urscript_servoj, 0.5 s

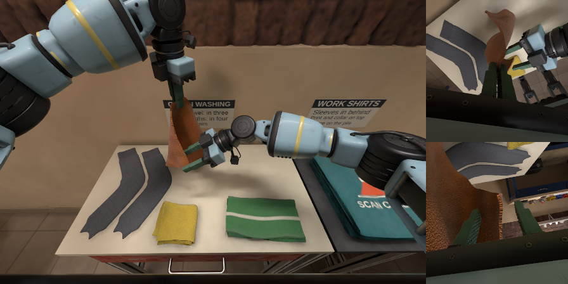R joints 94 23 -94 86 133 -38 -65, 474 85 1006, -13 86 -50, -99 -16 -1, 56. L joints 116 17 -80 70 95 -106 -167, 545 97 1175, 1 0 -100, -67 -74 -1, 4. Torso joints 484. Base. Head 0 44. Camera 138 0 1411, 72 0 -69, 0 -100 0
servoj([1.6445, 0.3965, -1.6430, 1.4970, 2.3191, -0.6705, -1.1351]) # right
rq_move(125) # right
servoj([2.0315, 0.2968, -1.3906, 1.2297, 1.6621, -1.8533, -2.9125]) # left
rq_move(245) # left
set_torso([0.484])
set_base([0.000, 0.000, 0.0000])
set_head([-0.0006, 0.7666])

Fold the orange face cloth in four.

servoj([1.6511, 0.3646, -1.6718, 1.4805, 2.3378, -0.6400, -1.1461]) # right
rq_move(217) # right
servoj([2.0337, 0.2979, -1.3891, 1.2311, 1.6628, -1.8543, -2.9145]) # left
rq_move(248) # left
set_base([0.000, 0.000, 0.0001])
